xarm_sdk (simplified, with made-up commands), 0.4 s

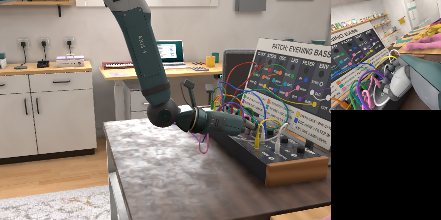R 671 -314 902, 92 14 -38, 15 -99 0, 0, tips 16 37 105, 19 56 109, 6 46 62. Camera -10 -821 1188, 61 75 -28, 78 -63 -1
arm.set_servo_cartesian([671.2, -314.5, 901.7, 180.0, -67.9, 8.9])
arm.set_gripper_position(0)
arm.move_thumb(15.7, 37.4, 105.4)
arm.move_index(18.8, 55.6, 108.9)
arm.move_middle(6.2, 45.6, 61.9)

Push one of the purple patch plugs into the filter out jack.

arm.set_servo_cartesian([671.0, -313.9, 903.2, 180.0, -67.9, 8.9])
arm.move_thumb(18.8, 46.6, 101.2)
arm.move_index(20.8, 45.5, 102.8)
arm.move_middle(6.1, 44.8, 62.7)
